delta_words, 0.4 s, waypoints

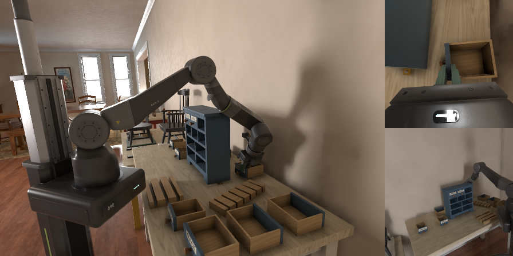R 232 424 958, -23 86 46, 90 0 43, 11. Base. Camera 1252, -1 21 98, 100 4 0

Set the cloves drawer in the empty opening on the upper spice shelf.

R left 16 up 141 near 59 cw 12 close 10 B500500500
